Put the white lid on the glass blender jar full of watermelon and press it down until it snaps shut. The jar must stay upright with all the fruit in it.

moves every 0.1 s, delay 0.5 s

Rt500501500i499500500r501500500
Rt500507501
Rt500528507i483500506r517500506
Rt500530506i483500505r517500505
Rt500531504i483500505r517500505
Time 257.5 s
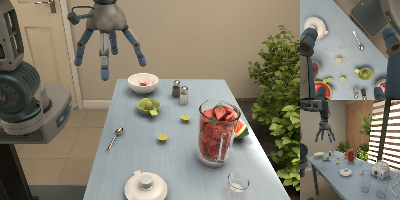C530 R469569417500600500499500600160t500407658i593500658m500593658r407500658e408513396

Rt500531500i485500503r515500503
Rt500530497i487500502r513500502
Rt500530495i490500501r510500501
Rt500529491i493500500r507500500
Rt500527489i494500500r506500500
Rt500526487i494500500r506500500
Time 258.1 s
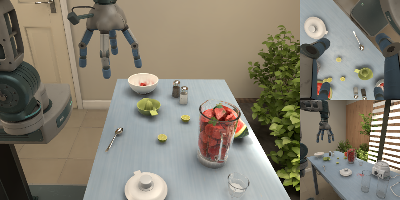C530 R469569417500600500499500600133t500441664i576500663m500593658r424500663e408513396

Rt500524484i494500499r506500499
Rt500521484i495500499r505500499
Rt500518485i496500499r504500499
R502500496500502500500t500515488i495500499r505500499e496500505
R504502493500505500500t500514489i495500499r505500499e488503518
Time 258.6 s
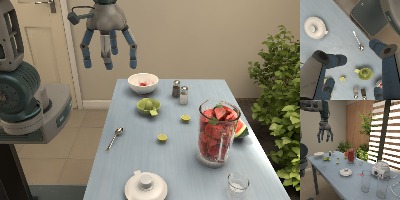C530 R469569417500600500499500600091t500483655i564500664m500593658r436500664e408513396

R504507494500507500500t500513488i495500499r505500499e483507531
R503509494499510500500i495500499r505500499e485510538
R503509491499513500500t500505494i495500498r505500498e490511543
R504508490499514500500i495500498r505500498e496511552
R506507490499513500500i496500498r504500498e503509556
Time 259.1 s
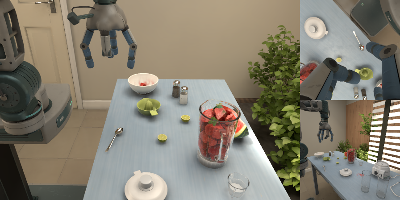C530 R469569416500600500501500600057t500517632i556500663m500593658r444500663e406513399

R503506491499512499500i495500498r505500498e506506548
R500504491499511499500i495500498r505500498e505502528
R501505489499512499500i495500498r505500498e505499509
R504508489500512500500i496500498r504500498e506498500
R507512488500513500500e509497498
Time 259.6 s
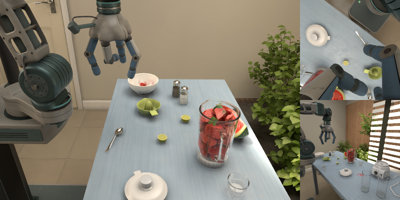C530 R472575411499600501522499598046t500528621i548500661m500593658r452500661e403518422

R509520480499521500500e514495498
R512526474499528498500
R514530472499531497500
R513531472499532495500
R513531473498533494500
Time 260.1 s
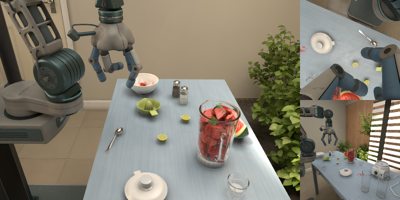C530 R474579406500600500543500590046t500528621i542500658m500593658r458500658e407517429

R513531474498533493500
R513533474499532493500
R513534475499532492500
R512534478499532491500
R511533482500532491500
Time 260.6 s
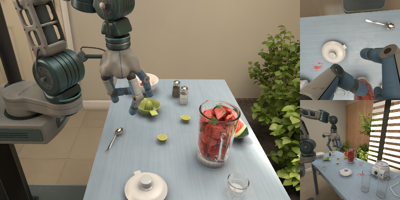C530 R480592394503600499579498561046t500528621i541500657m500593658r459500657e415515428

R509531485501532491500
R508528489502530491500
R506522493502525491500
R505517496502520493500
R503513498501514495500
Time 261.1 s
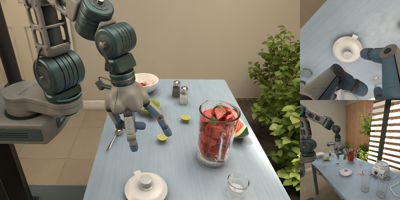C530 R487610380513599492599487506046t500528621i541500657m500593658r459500657e427513422

R502508499501508497500
hold
R500501500
hold
hold
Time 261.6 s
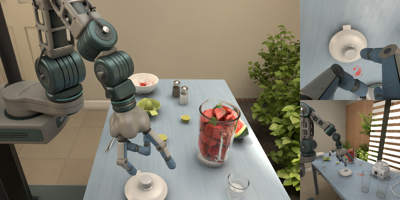C530 R491624374522597487587475458046t500528621i541500657m500593658r459500657e435513417

R501505500
R503512499
R504520498
R505523497
R505522497
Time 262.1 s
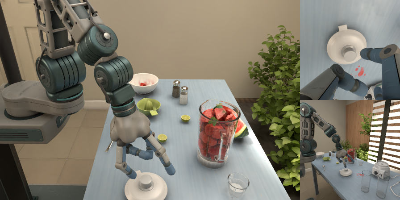C530 R492626374524596486583473451046t500528621i541500657m500593658r459500657e437513416

R504518498
R502512499
R501507499
hold
hold
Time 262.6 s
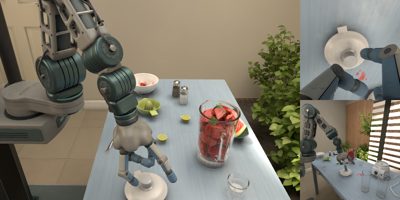C530 R494635373523596487583473452046t500528621i541500657m500593658r459500657e445516409

hold
Ri492500501r508500501
Ri494500502r506500502
Ri494500502r506500502
Ri493500501r507500501
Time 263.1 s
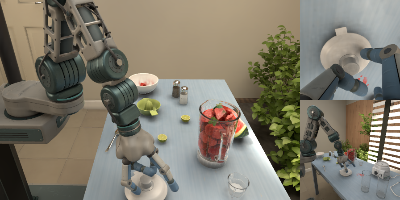C530 R495640373524596486583473452046t500528621i541500657m500593658r459500657e448517407

Ri493500501r507500501
Ri493500501r507500501
Ri492500500r508500500
Ri490500499r510500499
Ri489500498r511500498
Ri488500497r512500497
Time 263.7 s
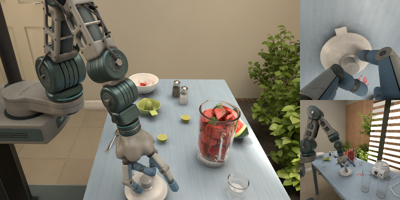C530 R495640373524596486583473452046t500528621i533500659m500593658r467500659e448517407

Ri488500496r512500496
hold
R500499500
R501493500
R501485500499499500500
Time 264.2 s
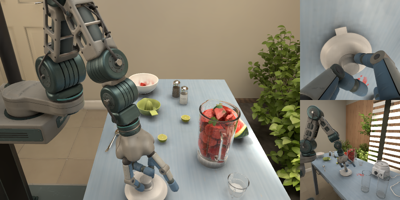C530 R495639373524596486583473452046t500528621i525500660m500593658r475500661e448517407

R501472501499498499500
R501460502499497499500
R503452502499496500500
R506448503498495500500
R509447506498495500500
R512448508499495499500
R517451511500495499500
